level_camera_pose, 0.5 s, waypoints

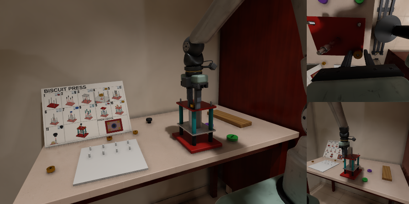R 149 193 682, 0 100 0, 42 0 -91, 36. Base. Camera 387, -1 24 97, 100 6 0
R537548421500600500542500409036 B500500500

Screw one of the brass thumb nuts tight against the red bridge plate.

R537548420500600501589500454036
